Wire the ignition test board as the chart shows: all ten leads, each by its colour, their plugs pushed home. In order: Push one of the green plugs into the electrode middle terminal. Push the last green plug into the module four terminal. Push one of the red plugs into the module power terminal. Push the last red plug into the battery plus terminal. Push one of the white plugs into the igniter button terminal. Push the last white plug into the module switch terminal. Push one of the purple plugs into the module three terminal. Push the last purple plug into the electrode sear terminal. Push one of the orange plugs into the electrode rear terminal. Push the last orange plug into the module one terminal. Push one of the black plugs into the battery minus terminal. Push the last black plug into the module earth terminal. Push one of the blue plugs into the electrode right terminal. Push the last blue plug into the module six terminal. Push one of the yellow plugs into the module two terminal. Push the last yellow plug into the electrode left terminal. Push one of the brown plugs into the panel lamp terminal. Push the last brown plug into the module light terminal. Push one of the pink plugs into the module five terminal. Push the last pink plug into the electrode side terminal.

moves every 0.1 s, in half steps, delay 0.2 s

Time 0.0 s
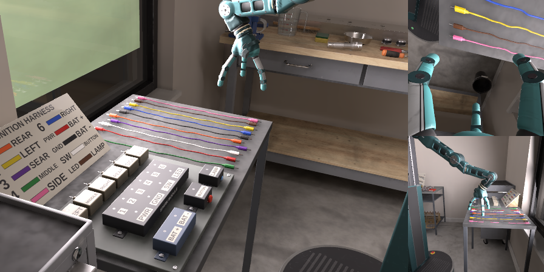C528 R542622590500600500419500559148t500416653i573542653m427542653e577539564

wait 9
R500502500499498502500
R502506505499490506500t500506500i495497500m505497500
R505514509497478512500t500512500i490494500m510494500
R514524513493458523500t500511500i490494500m510494500
R529532514492440531500t500509500i491495500m509495500
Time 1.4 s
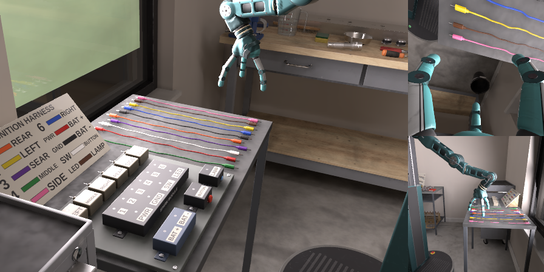C528 R542623591496600499415497553139t500422653i567539653m433539653e579542564

R552530507492428531500t500506500i491495500m509495500
R567522499491422527500t500505500i491495500m509495500
R587514486493420519500t500505500i491495500m509495500
R602506478494420513500t500507500i491495500m509495500
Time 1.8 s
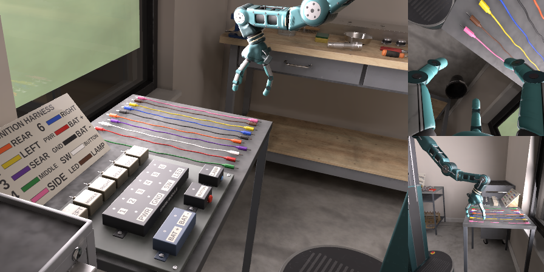C528 R553629592478596483402478502111t500433653i554531653m446531653e594557559

R616496471495420506500t500508500i491495500m509495500
R625488467496424500500t500508500i490494500m510494500
R629480462494430495500t500508500i490494499m510494499
R627476461494436490500t500508500i490494494m510494494
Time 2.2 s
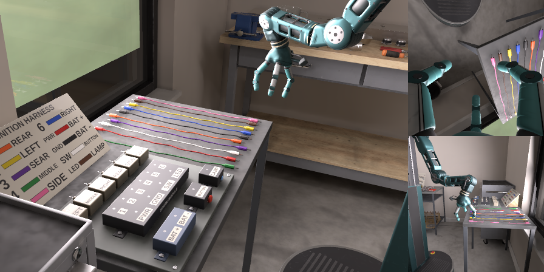C528 R574628587486595471413474457091t500442653i545526653m455526653e612570547

R618472463494444486500t500508500i490494489m511494489
R606470464494452484500t500509499i489494485m511494485
R585470470495462487500t500512493i490494489m510494489
R567476477496470489500t500512489i491495495m509495495
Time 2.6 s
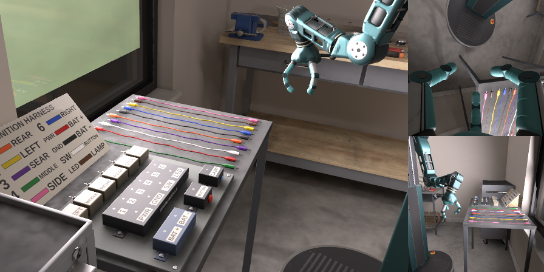C528 R600623579507594466435478427062t500452653i531518642m470517642e624575535

R545484486495482491500t500511486i491495498m509495498
R527490491496490494500t500511490i489494500m511494500
R512494497t500509495i491495500m509495500
R503498499501498498500t500507498i496497500m504497500
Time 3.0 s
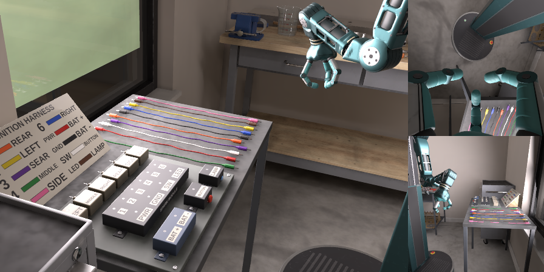C528 R611619576517592465445480419034t500468638i519511637m481511637e629576529

Rt500505499i497498499m503498499
Rt500505500
Rt500507500m501499500
Rt500506500 B500500502
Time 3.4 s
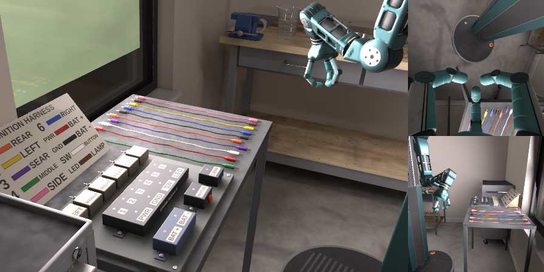C528 R611619576518592466446480418021t500476636i514508636m486508636e629576529

Rt500505500 B500500508
Rt500501500m501499500 B500500516
Rt500502499i496498498m504498498 B500500525
Rt500503500i499500500m500500499 B500500532
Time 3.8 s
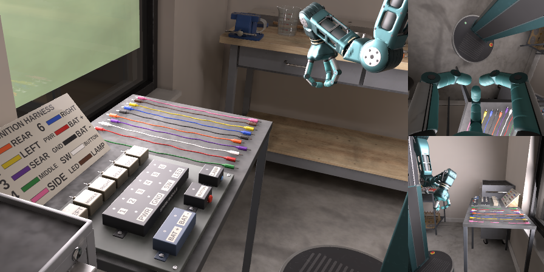C528 R609619575519592466448480417015t500482636i513508636m487507636e629576529

Rt500503499i498499499m502499498 B500500540
Rt500501500i502501501m498501501 B500500547
B500500553
R499500497t500500501 B500500559
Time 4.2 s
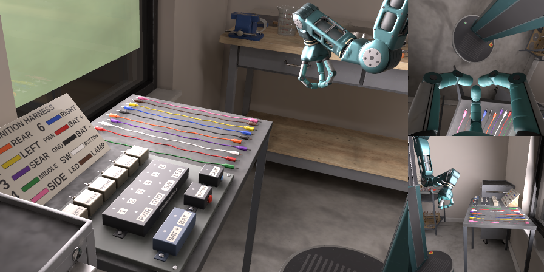C528 R603619570523592468457480412011t500485636i512507635m488507635e627576526

B500500564
B500500570
R500500500 B500500574
B500500578
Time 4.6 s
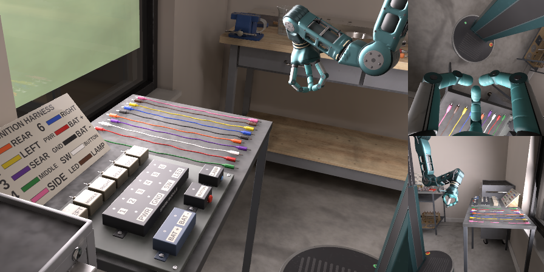C528 R591619559529592474476480405013t500485637i513508636m487508636e624576522

B500500581
B500500584
R500500500500498500500 B500500587
B500500588
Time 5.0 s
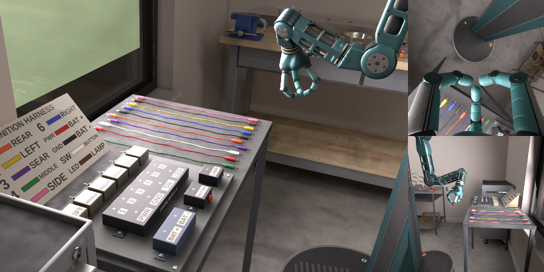C528 R583619546534592480496480402014t500485637i513508636m487508636e623576515

B500500589
B500500589
B500500588
B500500586
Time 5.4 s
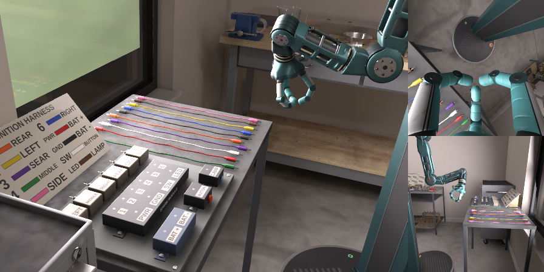C528 R576619525538592491525480405014t500485637i513508636m487508636e622576508

B500500584
B500500581
B500500577
B500500573
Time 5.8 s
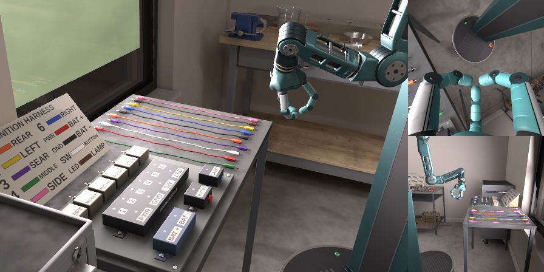C528 R574619509539592499544480412014t500485637i513508636m487508636e624576501

B500500568
B500500562
B500500556
B500500550
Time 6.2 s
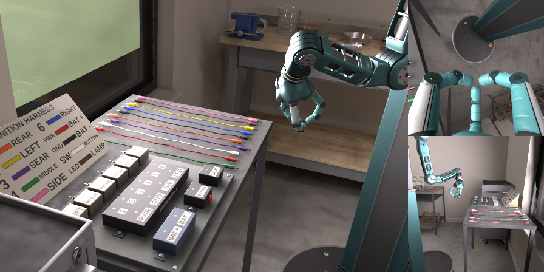C528 R576619494538592507561480423014t500485637i513508636m487508636e626576496

B500500543
B500500536
B500500529
R499500502 B500500521
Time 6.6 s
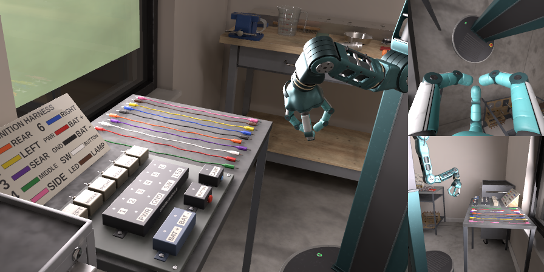C528 R579619484537592512571480432014t500485637i513508636m487508636e628576493

R499500502500502500500 B500500513
hold
B504500495
B512500482
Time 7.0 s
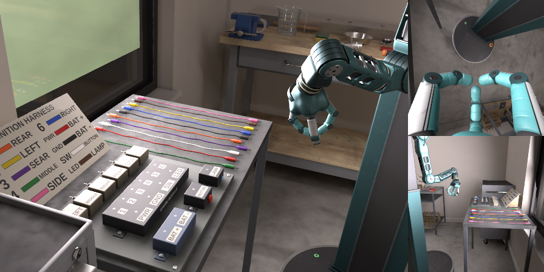C528 R580619482537592513573481434014t500485637i513508636m487508636e629576492

B522500468
R495502497 B530499455
B537498444
B544498435
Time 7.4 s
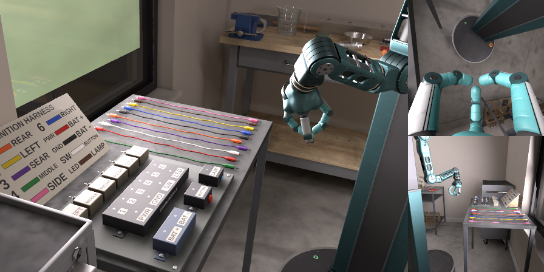C528 R573618482537592510567481429014t500485637i513508636m487508636e622576489

B549497430
R499500502 B553496424
B555496419
B556496421
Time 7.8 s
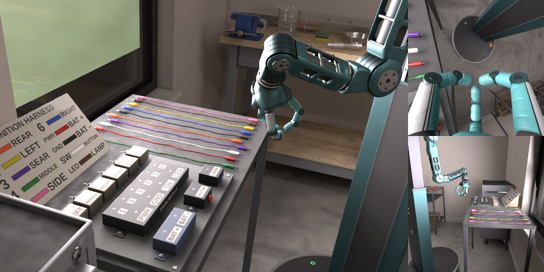C528 R553619486539592502552481417014t500485637i513508636m487508636e603576483

B555496421
B552496425
R501500503 B548497431
B542497440
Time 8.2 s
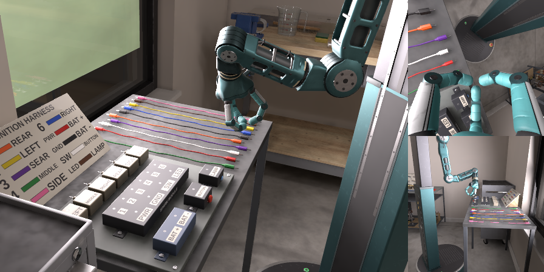C528 R529619496538592493529481406014t500485637i513508636m487508636e580576480

B536498449
B528498459
B520499472
B511499485
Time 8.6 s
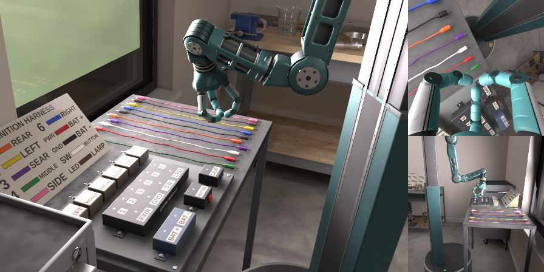C528 R519619503537592488516480403014t500485637i513508636m487508636e564576481

R504498497
hold
hold
hold
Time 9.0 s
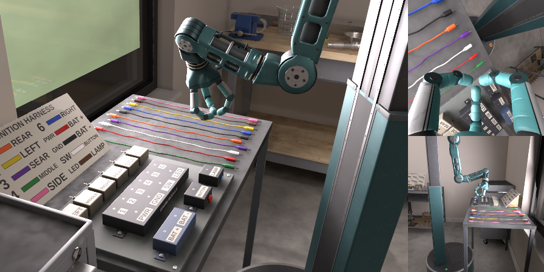C528 R517619504537592487514480403014t500485637i513508636m487508636e561576482

hold
hold
R500504500 B500500500
R502518501e500518500
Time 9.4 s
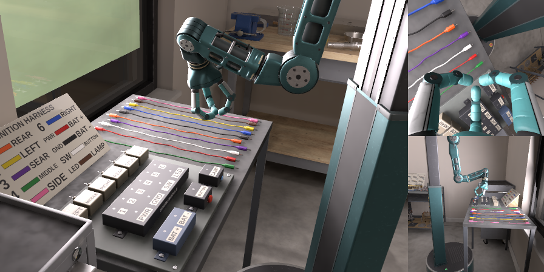C528 R517619505537592487514480403014t500485637i513508636m487508636e561576482

R503534499e500536500
R500546500e500546500
R498548499e500544500
R498544499e500544500
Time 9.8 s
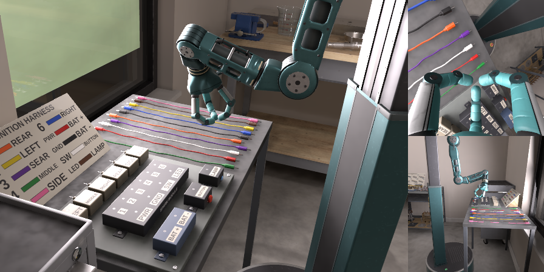C528 R517625505537592487514480403014t500485637i513508636m487508636e562582482

R500528500e498536499
hold
hold
hold
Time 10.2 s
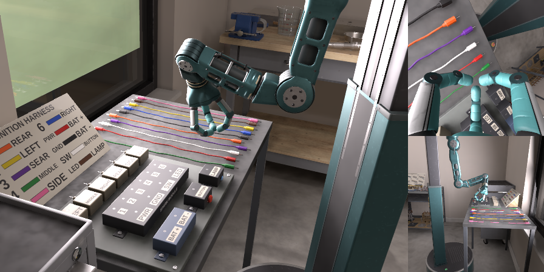C528 R517631505537592487514480403014t500485637i513508636m487508636e561589482

hold
hold
R503512490499500497500
R507522481497502496500
R508536475497506492500
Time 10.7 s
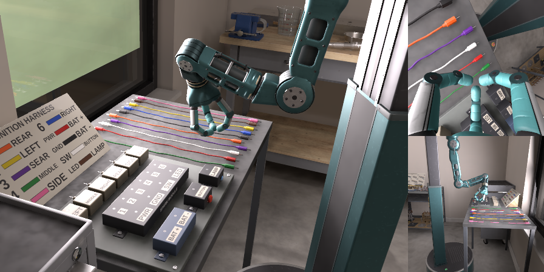C528 R517631504537592487514480403014t500485637i513508636m487508636e561589482

R507546472495508487500
R508556470494510484500
R508562470494510486500
R510554478495506491500
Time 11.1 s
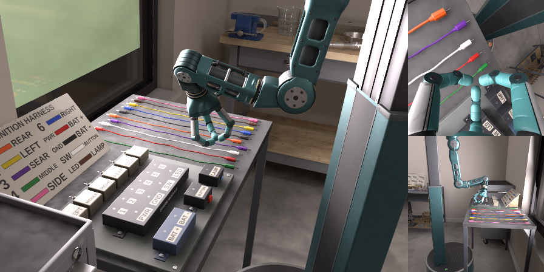C528 R519641498544588482507476403014t500485637i513508636m487508636e560589482

R515540487
R519528493
R516520494
R515510496
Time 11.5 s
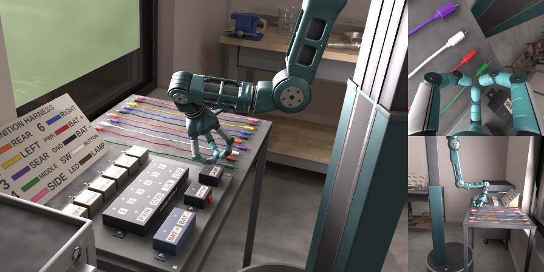C528 R522649495547586479503474403014t500485637i513508636m487508636e560589481

R514506494
R515504492
R515502492
R515504492m498501502
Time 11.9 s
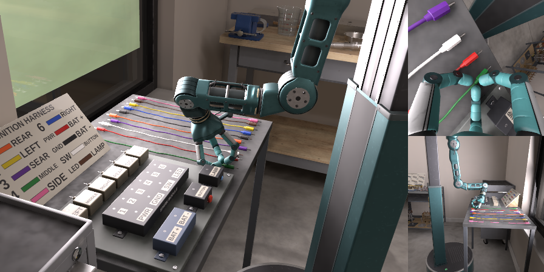C528 R524651494546586479503474403012t500485637i513508636m488507636e563589481

R512508494m497502502
hold
hold
R504506495i500500501
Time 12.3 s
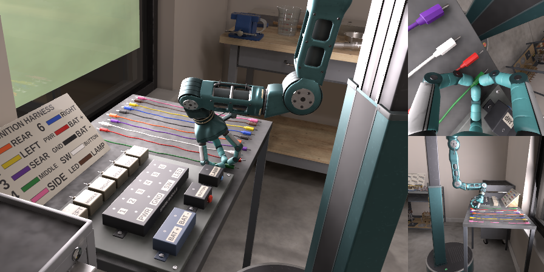C528 R526651494546586479503474403012t500485636i513508636m488507636e565589481

Rt500505500m503498501
hold
Rt500505500m499500500
Rt500502498i497498499m502499498
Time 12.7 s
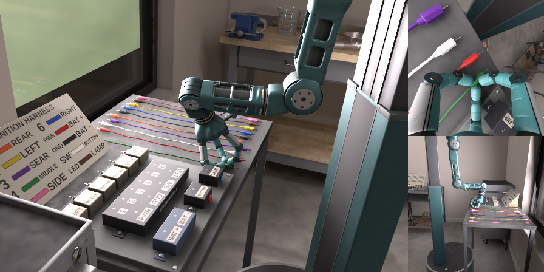C528 R526651494546586479503474403010t500488637i514508636m489506637e565589481

Rt500503497i494497497m505497497
hold
hold
hold
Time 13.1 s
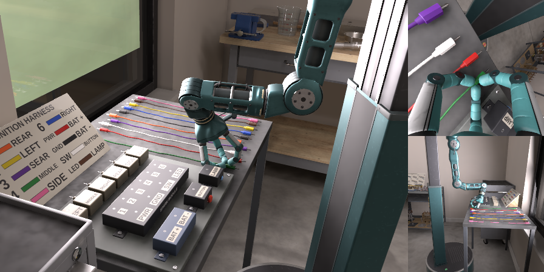C528 R526651493546586478503474403006t500489636i511506634m491505636e565589481

hold
R504502500t500504497i498499500m505497496
R504494500
R503480499t500505497i497498499m506496495
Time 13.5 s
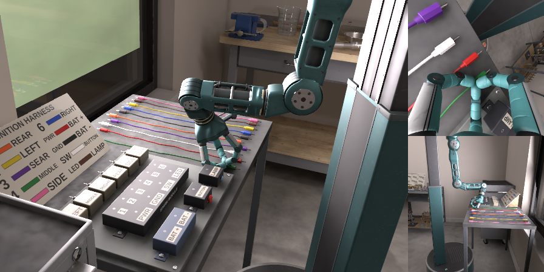C528 R526651493546586479504474403004t500489636i508505632m491505636e565589481

R500464500501498503500t500505497m507496495
R500452500503494508500t500506497i497499499
R503452499503490512500
R501460498502488514500m508495494
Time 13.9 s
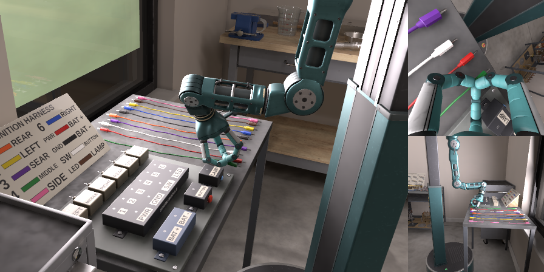C528 R527645493545587480506475403002t500490636i506504632m491505636e568589480

R501474498502490510500i497498499
R500488500t500506496
hold
hold
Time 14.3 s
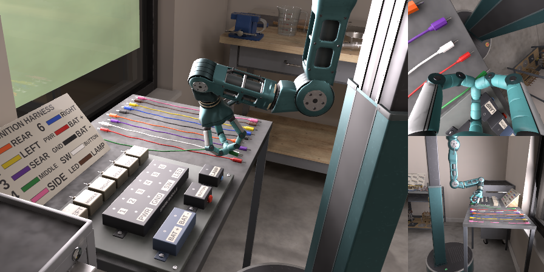C528 R527639493539591484514477404001t500490636i506504633m491505636e572589480

R500500500i504502504
Ri496498500
Ri496498501
hold
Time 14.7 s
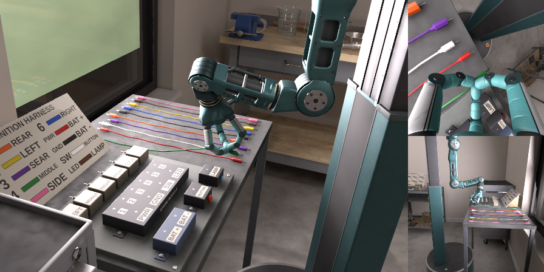C528 R527639493539590484514477404002t500490636i507504634m491505637e572589480

hold
Ri496498500
hold
hold
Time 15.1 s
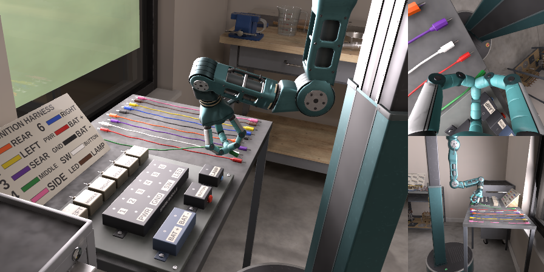C528 R527639493539591484514477404001t500490637i505503635m491505637e572589480

hold
R514496511t500502499i499499500m503498498
R534492525t500505496i495497496m507496495
R563488548t500508494i491495493m511494491
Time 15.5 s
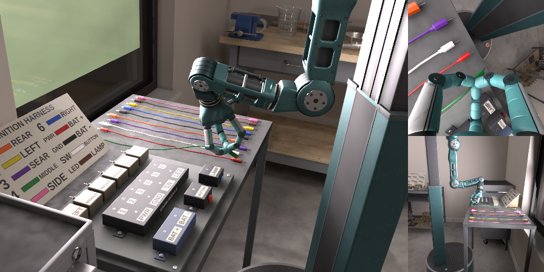C528 R527639493539591484514477404001t500490637i505503636m491505637e573589480

R586484566t500509493i490494492m512493490
R594482572t500510493i490494492
R590480570502500501500t500511492i489493490m514492488
R581480566504500502500t500512491i487493489m515491487
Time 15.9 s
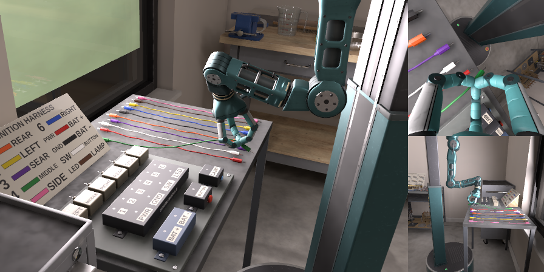C528 R541636504539590484513477404001t500490637i505503635m491505637e584588475

R574482562504500502500i487492488m516491486
R568482562505500503500
R561480563507502503500
R547474565514514513500
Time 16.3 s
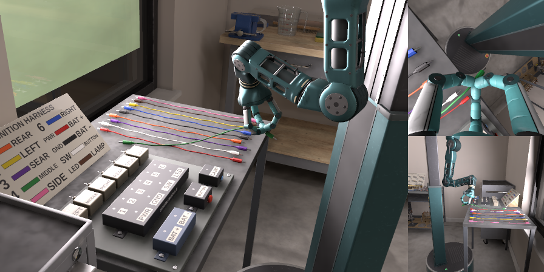C528 R557632518537591484513478403001t500490637i505503635m491505637e585587464

R525470563520522523500
R478472541523506522500
R431476509522486515500i488493490m515492488
R407482482518482513500t500509494i491495493m512493491
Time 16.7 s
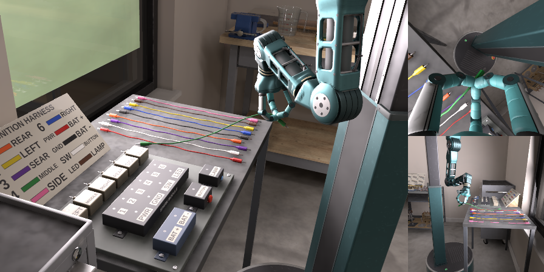C528 R564627531525596490505489401001t500490637i505503635m491505637e579587462

R406488470516492517500t500510492i489494491m513492489
R407494462513498519500t500512491i488493489m515491487
R409496458511500519500t500513490i486492488m516491485
R409496454509500518500
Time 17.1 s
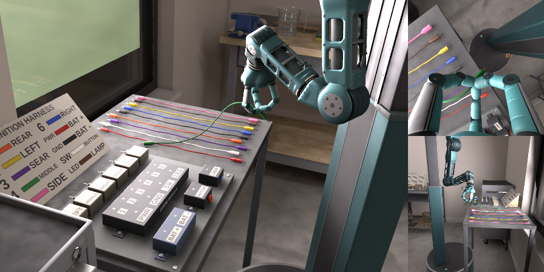C528 R546624527515599505514503401001t500490637i505503635m491505637e587586466

R407496449507498519500
R403498442506496520500
R398498435507496521500
R392498428507496521500
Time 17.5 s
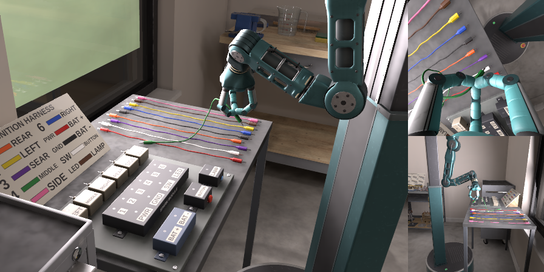C528 R524623516500599512515512402001t500490637i505503635m491505637e587587475

R389500422505496522500
R389500418503496521500
R390500414503494521500
R396502412503494521500
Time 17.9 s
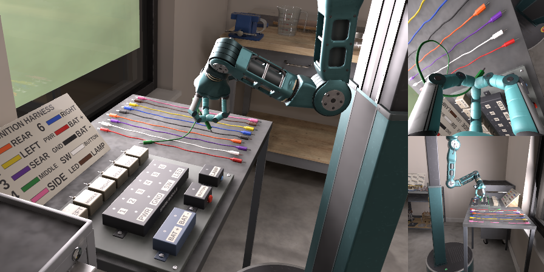C528 R504623502487598517515519403001t500490637i505503635m491505637e575589481

R398502411502492523500
R400502408500492522500
R401502406499492520500
R402504404499492520500
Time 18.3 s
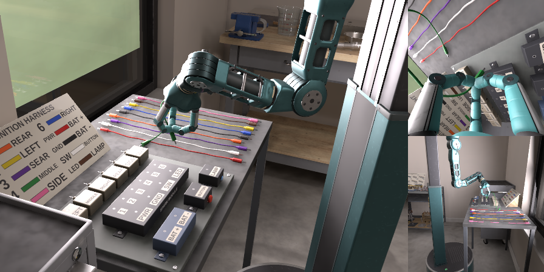C528 R482623483471594518516524404001t500490637i505503635m491505637e560589476

R405506401499492520500
R409508398499492520500
R413508400498492519500
R421508406496490518500
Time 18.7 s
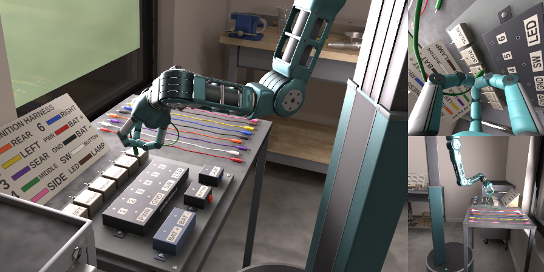C528 R462624463457589516518526405001t500490637i505503635m491505637e545585466

R430510415497492516500
R449514435497494512500
R466514455498496508500
R483514476498496504500
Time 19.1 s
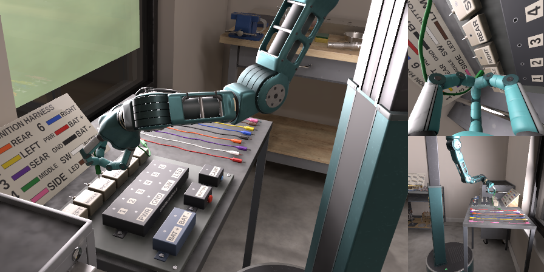C528 R445626442445583512520527406001t500490637i505503635m491505637e534578456

R494512490499498502500t500510493i490494492m512493490
R498508499
hold
hold
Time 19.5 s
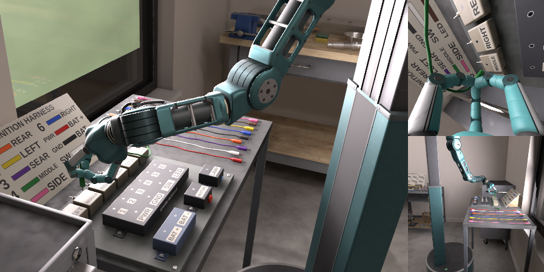C528 R442628439444582511521527406001t500490637i505503635m491505637e532576453

hold
hold
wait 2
R500504500503500499500
R501508498506500496500
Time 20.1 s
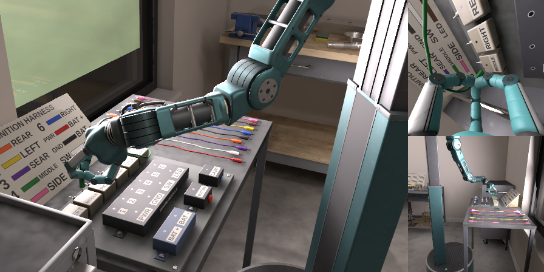C528 R442629439444582511521526406001t500490637i505503635m491505637e532576453

R501508498
R501508498
R498508499
R496506498
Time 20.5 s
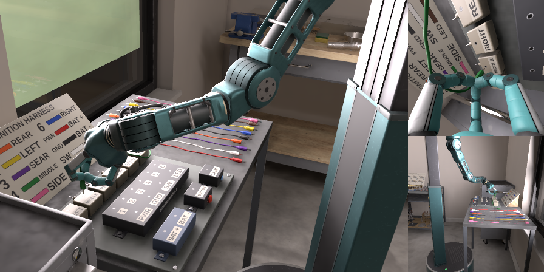C528 R442630439445582513521529407001t500490637i505503636m491505637e531575452

R498508499
R500510500
R502510501
R502510501
